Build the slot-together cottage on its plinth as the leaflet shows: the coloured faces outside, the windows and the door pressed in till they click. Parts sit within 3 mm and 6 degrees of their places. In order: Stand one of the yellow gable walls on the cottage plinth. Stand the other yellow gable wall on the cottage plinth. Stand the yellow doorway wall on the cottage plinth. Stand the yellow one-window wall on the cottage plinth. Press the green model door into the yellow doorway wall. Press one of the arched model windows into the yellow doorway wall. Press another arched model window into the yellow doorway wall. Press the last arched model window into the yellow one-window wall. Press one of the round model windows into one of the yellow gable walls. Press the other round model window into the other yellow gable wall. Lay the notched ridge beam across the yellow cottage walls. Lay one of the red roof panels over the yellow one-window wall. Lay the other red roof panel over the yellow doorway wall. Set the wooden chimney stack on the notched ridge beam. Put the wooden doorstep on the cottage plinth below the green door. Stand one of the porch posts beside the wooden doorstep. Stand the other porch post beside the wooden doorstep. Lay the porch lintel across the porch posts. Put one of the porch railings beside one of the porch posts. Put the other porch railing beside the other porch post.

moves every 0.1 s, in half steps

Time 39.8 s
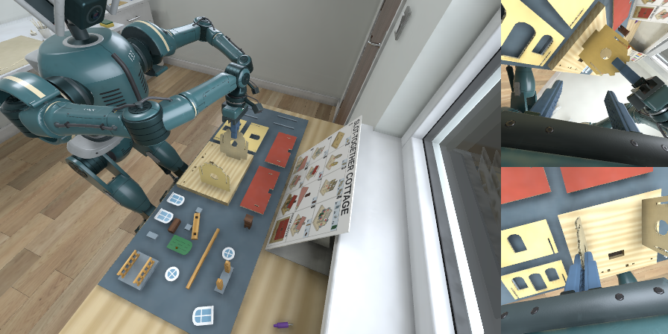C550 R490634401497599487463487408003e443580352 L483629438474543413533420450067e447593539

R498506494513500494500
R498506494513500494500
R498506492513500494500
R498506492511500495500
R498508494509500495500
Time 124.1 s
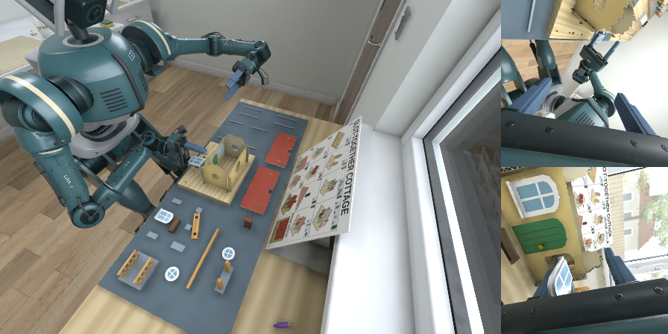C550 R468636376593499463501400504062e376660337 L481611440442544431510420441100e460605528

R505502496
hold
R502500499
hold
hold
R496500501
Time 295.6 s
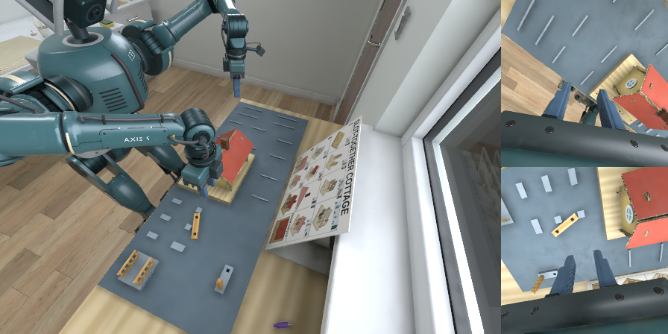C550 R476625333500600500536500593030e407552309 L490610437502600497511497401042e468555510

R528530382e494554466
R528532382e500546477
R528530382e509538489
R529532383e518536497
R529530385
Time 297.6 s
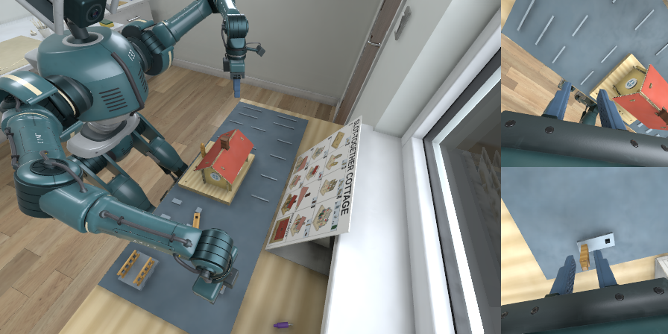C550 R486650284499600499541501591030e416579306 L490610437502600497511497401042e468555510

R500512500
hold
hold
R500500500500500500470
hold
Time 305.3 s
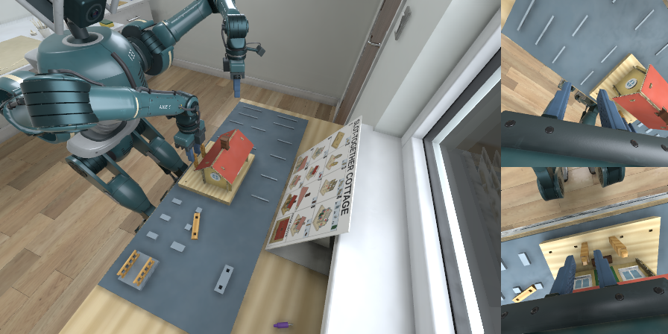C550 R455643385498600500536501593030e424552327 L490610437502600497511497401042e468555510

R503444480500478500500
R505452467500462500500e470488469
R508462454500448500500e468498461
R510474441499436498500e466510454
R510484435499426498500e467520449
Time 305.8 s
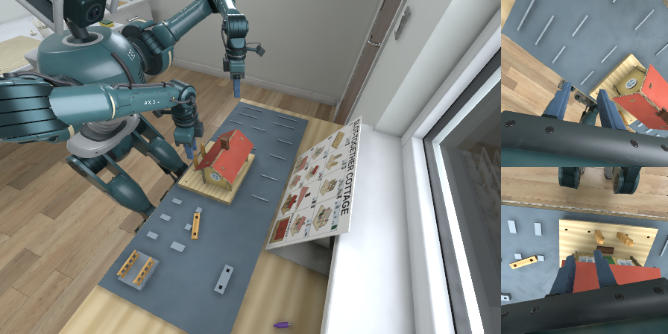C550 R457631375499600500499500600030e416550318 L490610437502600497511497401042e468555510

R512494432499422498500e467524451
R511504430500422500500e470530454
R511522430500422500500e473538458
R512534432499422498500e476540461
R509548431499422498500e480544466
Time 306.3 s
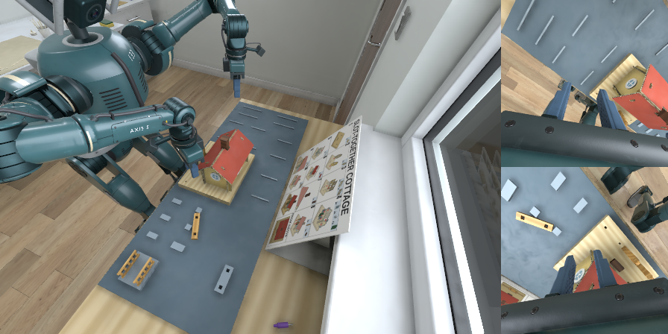C550 R459634357500600500434500575030e408559306 L490610437502600497511497401042e468555510

R509554431499420498500e480546468
R511560430500420500500e482544472
R512558434499424498500e483538478
R510554441499432498500
R506544450499442498500
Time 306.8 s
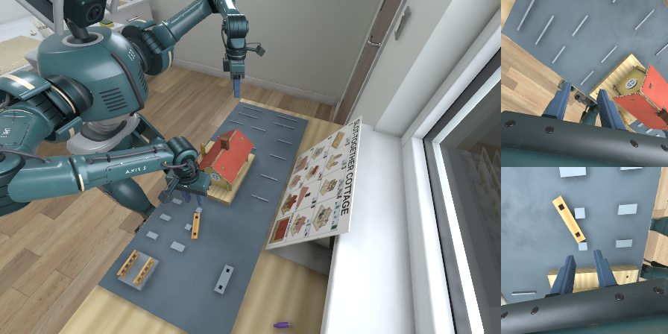C550 R462649340500600500401500516030e403570299 L490610437502600497511497401042e468555510

R506532463500458500500
R504520476500472500500
R501510489
R501502498499496498500
R500500500
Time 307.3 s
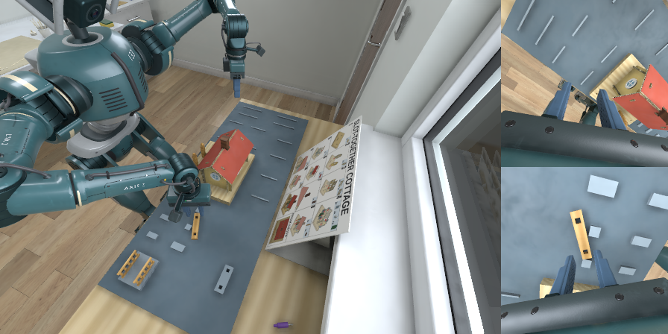C550 R463654334500600501400500494030e402574298 L490610437502600497511497401042e468555510

hold
R500502500
R499514498498500501500
R499530496
R499540496498502501500
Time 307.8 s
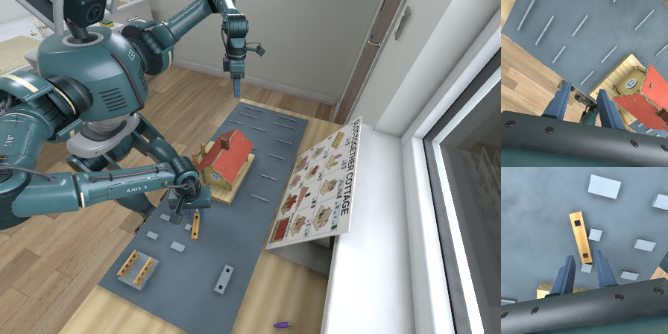C550 R462658334500600500400500494030e402575298 L490610437502600497511497401042e468555510

R499540498
R499530498e509508504
R500516500
R500506500
hold
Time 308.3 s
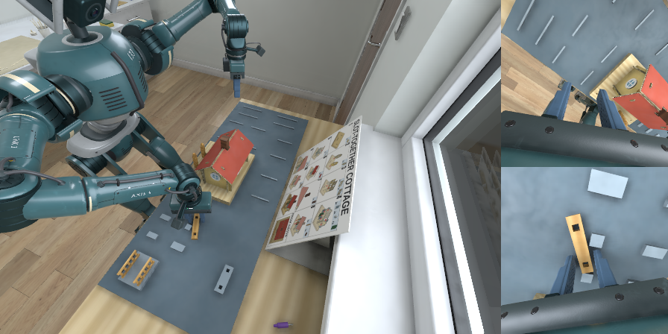C550 R462664333500600499400500494030e404577298 L490610437502600497511497401042e468554510

hold
R500500500500500500479
hold
hold
hold
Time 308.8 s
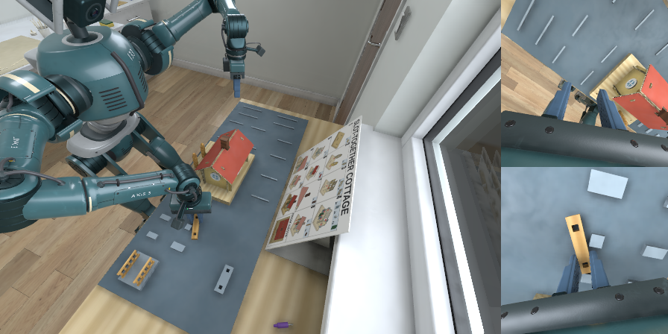C550 R462664333500600499400500494017e404577298 L490610437502600497511497401042e468554510

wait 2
R500494500
R500486500
R501472502
R500460506500502500500
R499444519500504500500
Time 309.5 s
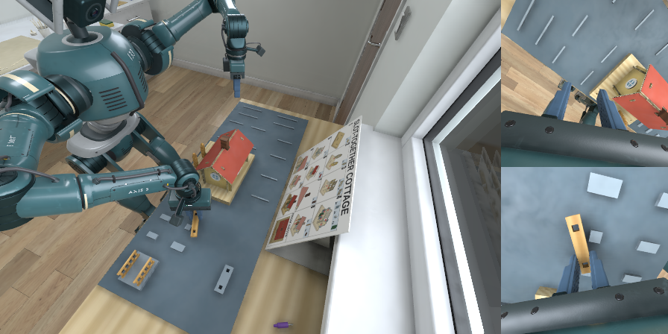C550 R462659334500600499400500495017e403575298 L490610437502600497511497401042e468554510

R499432532500506500500
R497420547500508500500e506456515
R496412559501510502500e512450521
R495410570501512502500e518450528
R495416576501514502500e524452533
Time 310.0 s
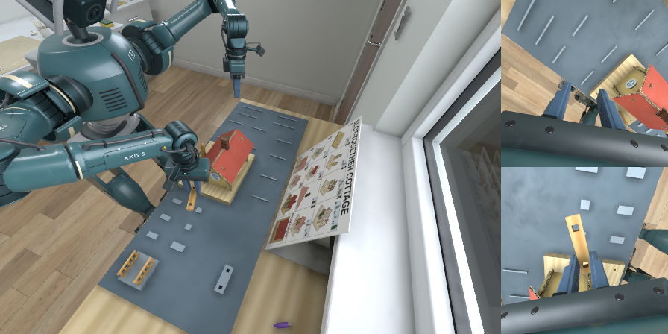C550 R462637347500600499400500503017e405564302 L490610437502600497511497401042e468555510

R495434585500516500500
R496452593500518500500
R496480603501520502500
R496502609501522502500e558478564
R495520614500522500500e563486573
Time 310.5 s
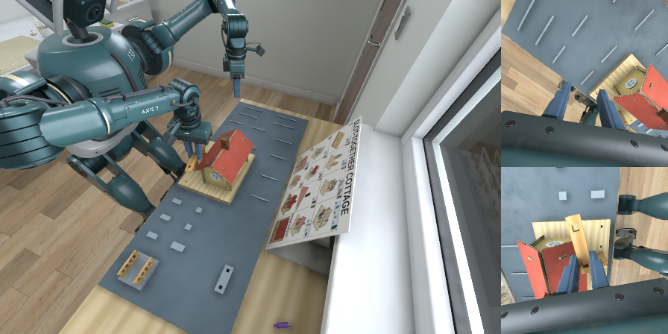C550 R461628372499600499402499520017e416556315 L490610437502600497511497401042e468555510

R494528610500522500500e560492577
R495530597502518501500e552500570
R495528578502516499500
R497520553502510499500
R499514532500506500500
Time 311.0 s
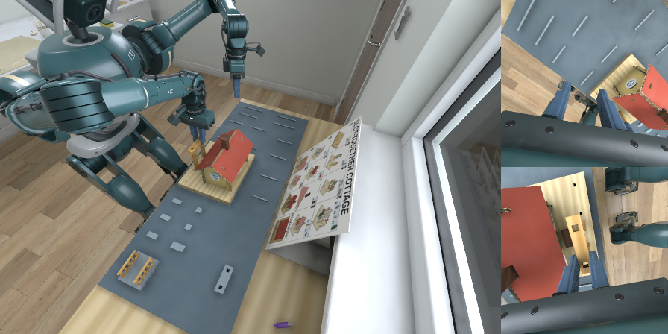C550 R460634395499600498406500535017e429555332 L490610437502600497511497401042e468555510

R500514515
R500516506
R500512500
hold
hold
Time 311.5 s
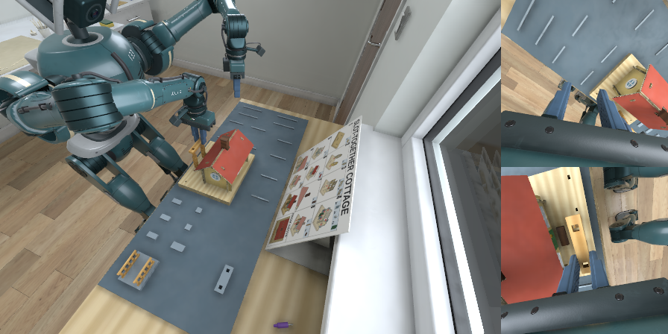C550 R460637397499600499407500536017e430557334 L490610437502600497511497401042e468555510

hold
R500502500
R499506498502502499500
R499510498
R499512498
R500510500
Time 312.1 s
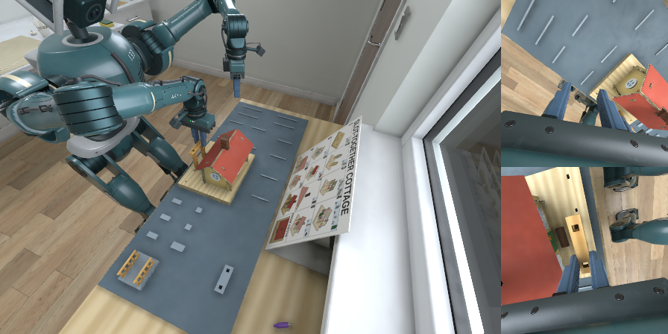C550 R460639397499600499407500537017e430558333 L490610437502600497511497401042e468555510

R500508500
R500506500
R500508500
R500508500
R502510499
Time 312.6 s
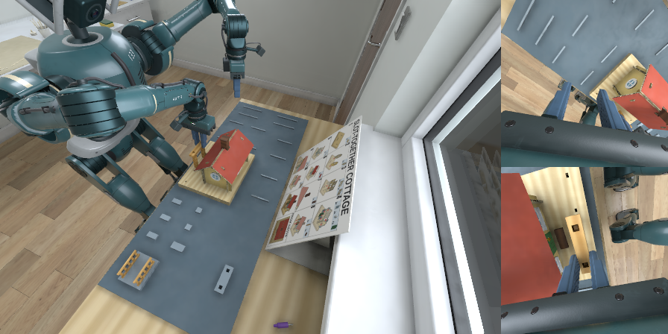C550 R460641397499600499407499537017e431559333 L490610437502600497511497401042e468555510

R502510499
R500508500
R500506500
R500506500
R500504500
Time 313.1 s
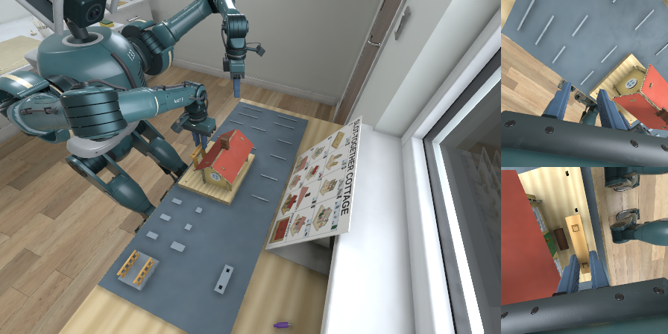C550 R460643397499600499407500537017e432560333 L490610437502600497511497401042e468555510

R498504501
hold
hold
R500500500
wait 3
R500500500500500500519
hold
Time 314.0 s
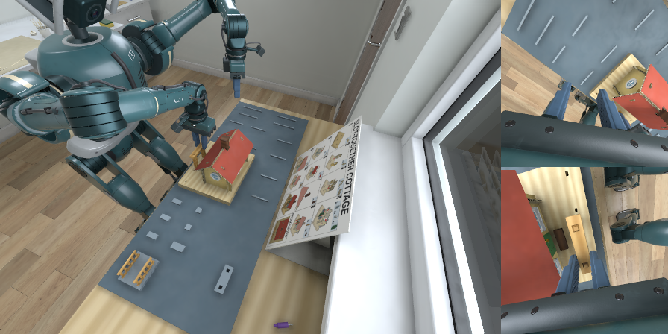C550 R460643397499600499407499537018e432560333 L490610437502600497511497401042e468555510

hold
hold
hold
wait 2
R500494500
R499488498
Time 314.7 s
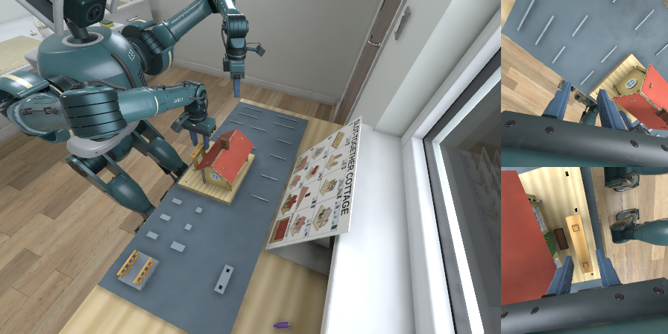C550 R460642397499600499407499537036e432560333 L490610437502600497511497401042e468555510

R497476490
R494464481500500500488
R490460459
R486462437
R482472416e443484431
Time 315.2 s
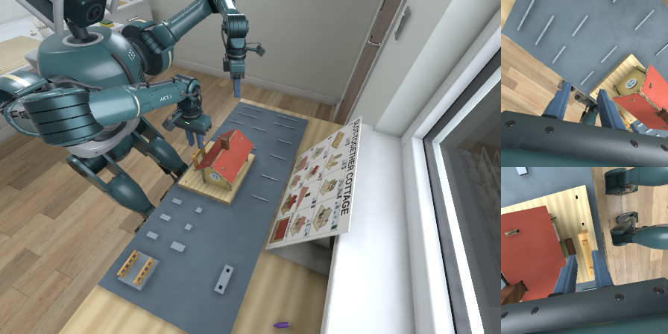C550 R457633386499600500407500537024e425556325 L490610437502600497511497401042e468555510

R477482398e432492424
R477492390e425504420
R476500386e421516421
R476508386e419522428
R474512387e415524435
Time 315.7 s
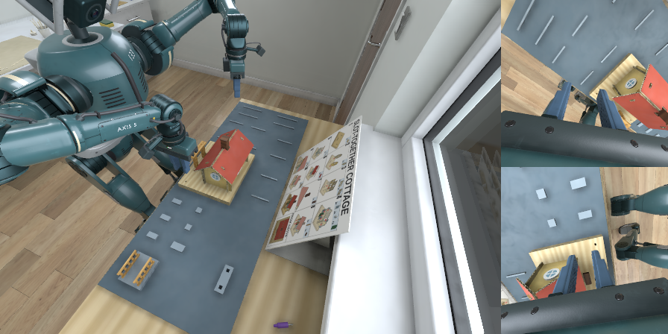C550 R451633357499600500407499537024e405558305 L490610437502600497511497401042e468555510

R474516387e413526444
R476518386e413530450
R476520386e415534458
R476520388499500498500e417536466
R476520388e419534473
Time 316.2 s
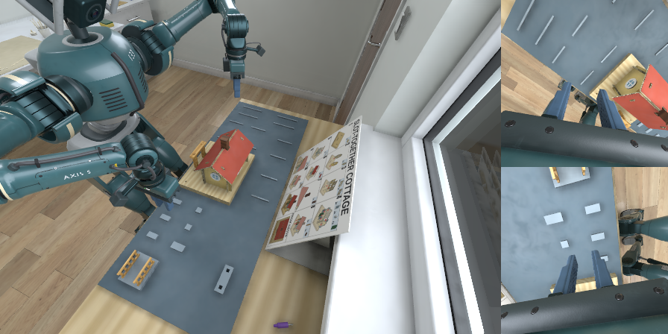C550 R444638328500600500407500537024e382566292 L490610437502600497511497401042e468555510

R474518387
R476518386
R477518390
R478518402
R480514416
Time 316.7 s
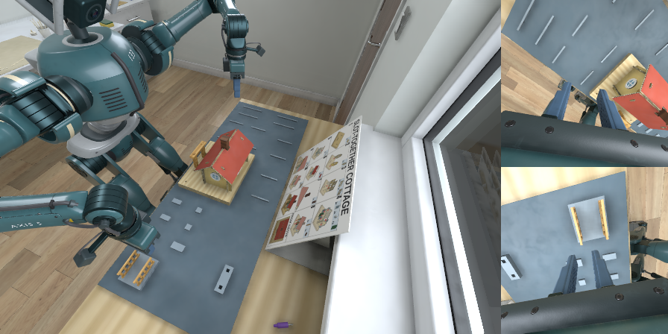C550 R437642300500600500407499537024e365575289 L490610437502600497511497401042e468555510

R486510437
R492506459
R496502480
hold
hold
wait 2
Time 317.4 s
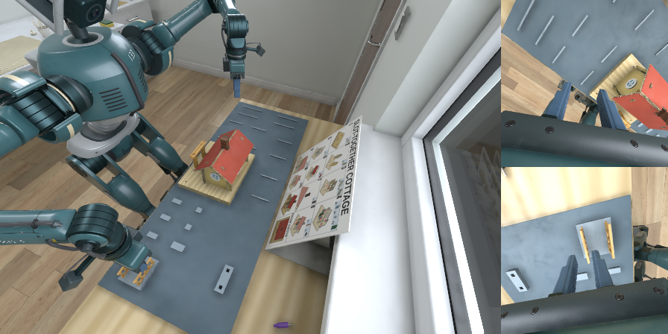C550 R436643292499600500407500537024e361578288 L490610437502600497511497401042e468555510

R500514500
R500528500501500502500
R498542499
R498548499
R498544501
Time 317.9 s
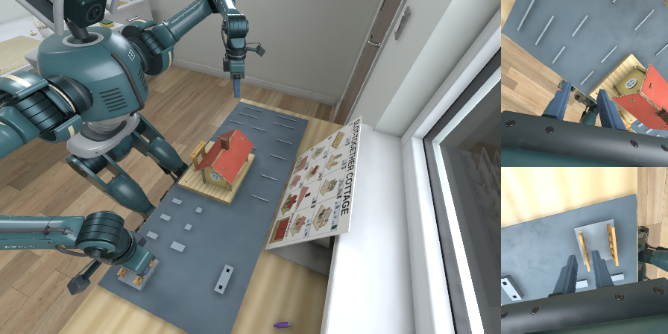C550 R435651292498600500407498537024e363579288 L490610437502600497511497401042e468555510

R500532500
R500518500e504512499
R500510500e504514499
R499504498498502501500
R500502500
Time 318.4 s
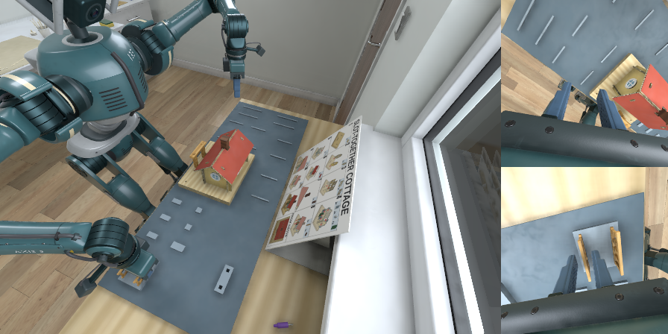C550 R435656292498600500407498537024e364582288 L490610437502600497511497401042e468554510

R501500502500500500500
R500500500
hold
R500500500500500500476
hold
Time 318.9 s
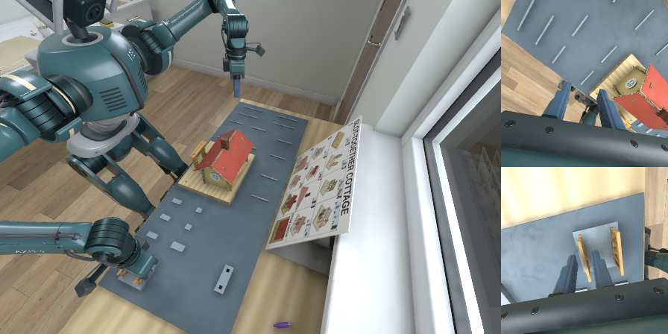C550 R435656292498600500407498537019e364582288 L490610437502600497511497401042e468554510

hold
hold
hold
hold
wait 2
R500494500
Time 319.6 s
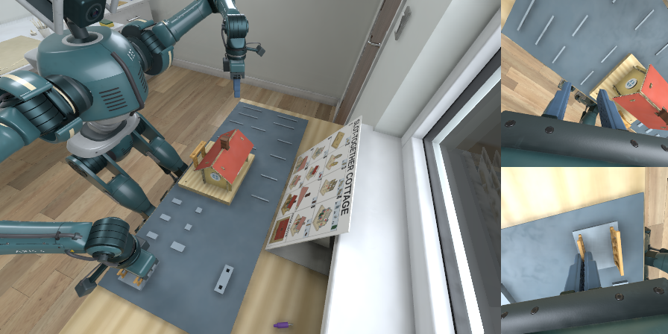C550 R435656292498600500407498537003e364582288 L490610437502600497511497401042e468554510

R500486500
R501474504
R502468514
R504468534499500498500
R506472557498500494500
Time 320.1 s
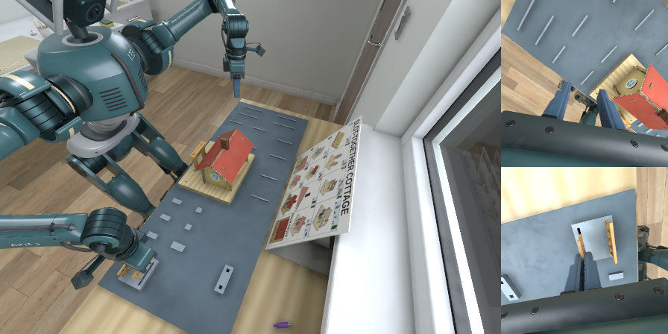C550 R436651294498600500407499537003e363581288 L490610437502600497511497401042e468554510

R511478582498500492500
R515488604497500490500
R519494615495498491500e544480502
R518496620497498490500e560476506
R518496622497500490500e571478507
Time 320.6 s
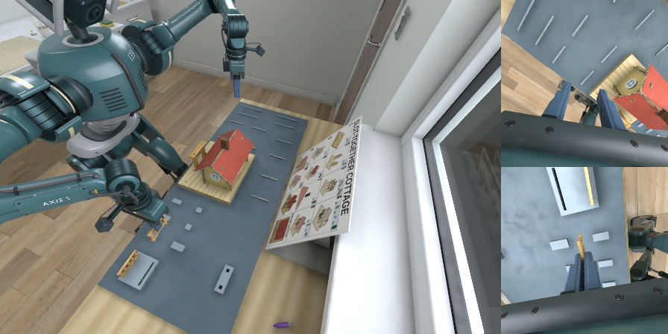C550 R440646322507600495407508536003e371577289 L490610437502600497511497401042e468555510

R516496622497500488500e586476517
R516496622497500488500
R516498622497500490500
R518502620499500490500
R519508615499500490500
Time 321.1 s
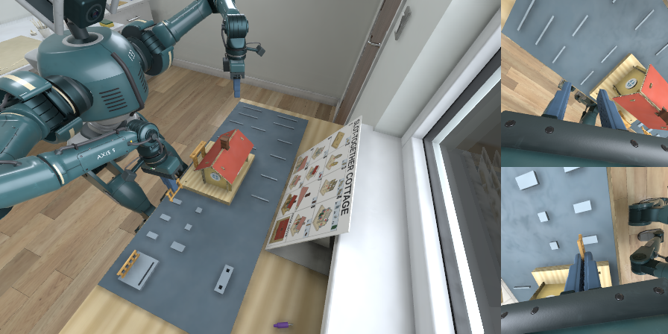C550 R444646354517598492408519536003e398571296 L490610437502600497511497401042e468555510

R516512599498500492500e603492562
R515514581498500494500e583494557
R514512554501500496500
R511510532
R510506520499500498500
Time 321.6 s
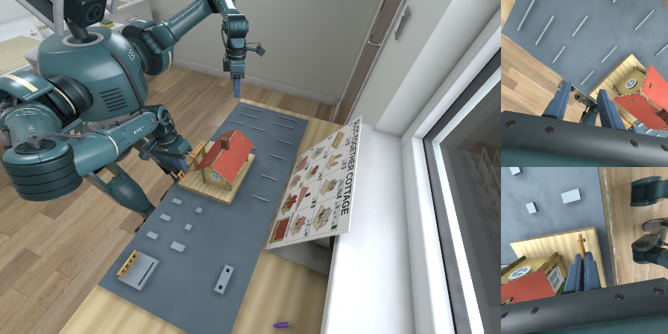C550 R448649373522597491409524535003e417571309 L490610437502600497511497401042e468555510

R509504516
R505502509
hold
hold
hold
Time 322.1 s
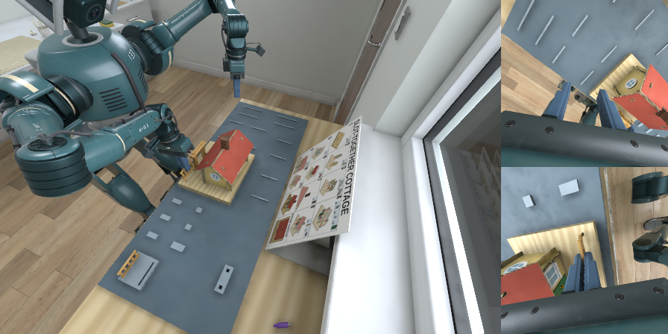C550 R449650375522597491410524535003e420572311 L490610437502600497511497401042e468555510

hold
R500502500
R500506500
R502508499
R502508499
R500508500
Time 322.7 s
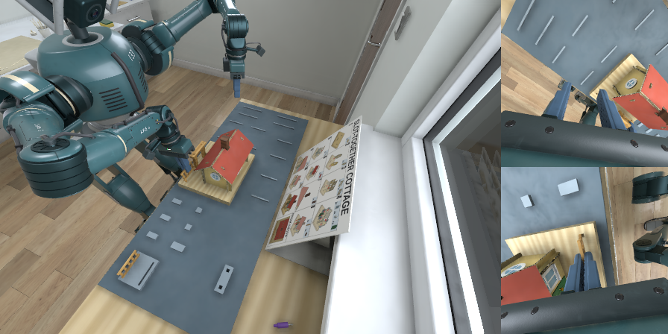C550 R450651375522597490410524535003e420572311 L490610437502600497511497401042e468555510

R498506501
R496506501
R495506504500500500500
R495506504502500506500
R498506501506500515500
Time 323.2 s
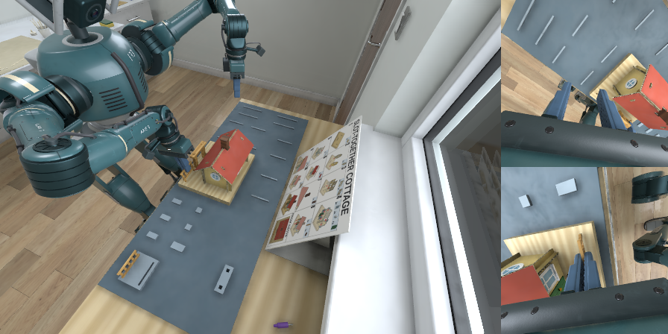C550 R449651375521597491409523535003e421573312 L490610437502600497511497401042e468555510

R502504499508500521500
R502506499509500523500
R504504499510500520500
R504502499509500518500
R504502499507500517500
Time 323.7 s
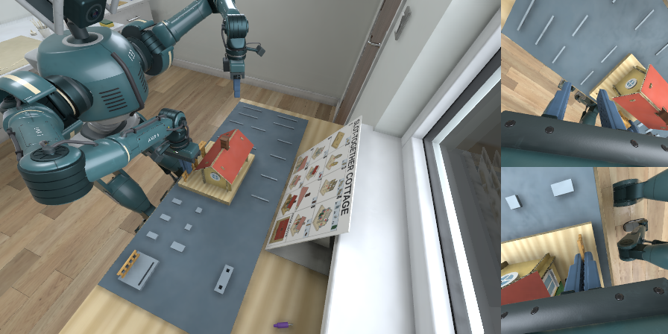C550 R450652375503600498407503537003e419575310 L490610437502600497511497401042e468555510

R504504499
R504506499
R502506499
R502506499
R502506499
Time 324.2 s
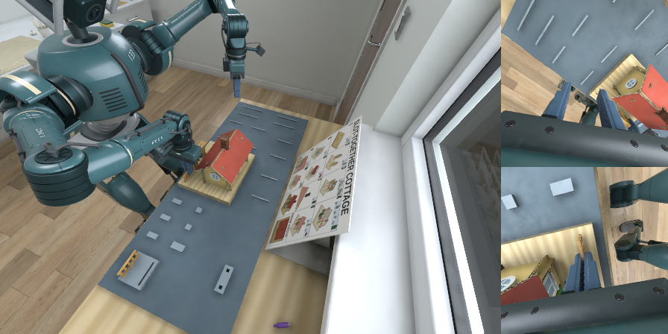C550 R450653375500600499407500537003e420577310 L490610437502600497511497401042e468555510

R502506499
R502508499
hold
R500500500
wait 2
R502500499
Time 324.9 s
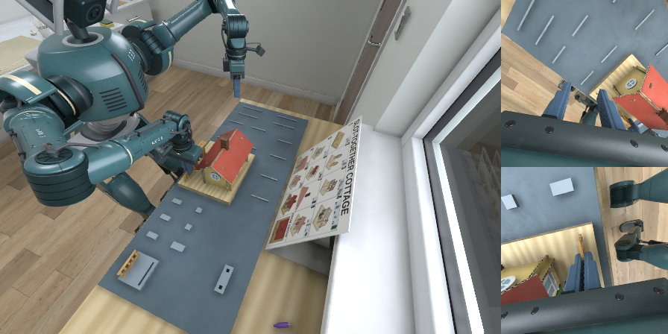C550 R450654375500600499407501537003e420577310 L490610437502600497511497401042e468555510

hold
hold
hold
R502502499
R502504499
hold
R502506499
hold
hold
R502504499
hold
hold
R500500500500500500500
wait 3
R500500500500500500519
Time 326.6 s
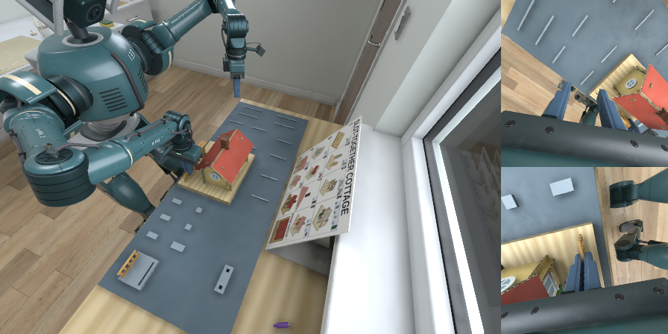C550 R451654375500600499407500537003e420577310 L490610437502600497511497401042e468555510

hold
hold
hold
hold
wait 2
R500494500
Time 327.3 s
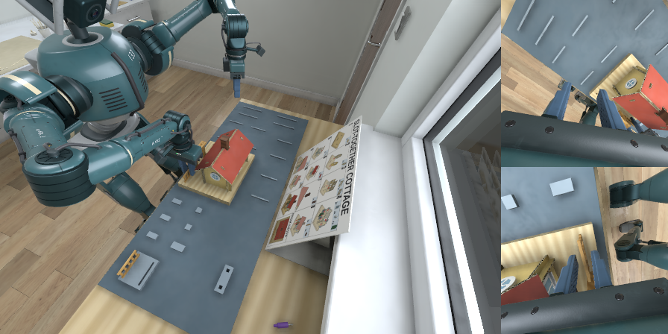C550 R450653375500600499407500537022e420577310 L490610437502600497511497401042e468555510

R500488500
R498474494
R496464487500500500503
R491460467
R483466449
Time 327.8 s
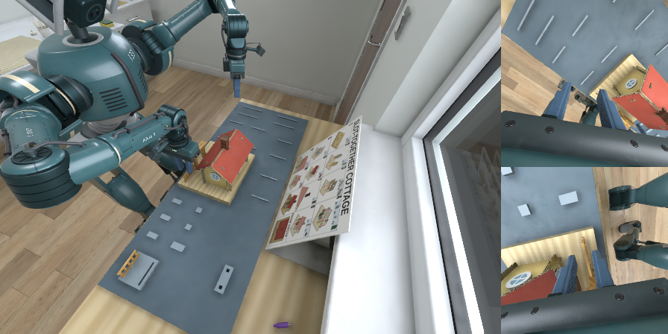C550 R449646370500600499407500537025e416574307 L490610437502600497511497401042e468555510

R474478424
R468490405e408502441
R465496392500500500500e392506442
R462500388e386510450
R462502388e384518458
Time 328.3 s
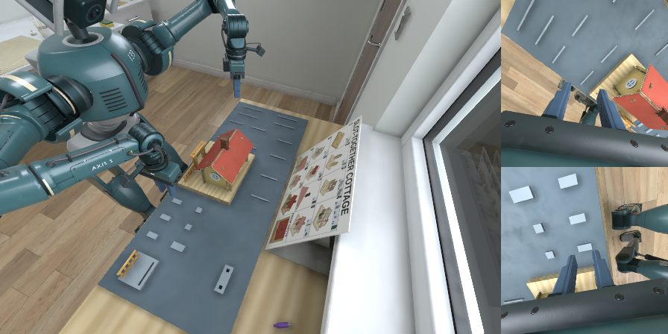C550 R440643344500600500407500537025e391574293 L490610437502600497511497401042e468555510

R463502388500498500500e385524469
R463502388e390526480
R462502388e397522490
R462500388
R464500390
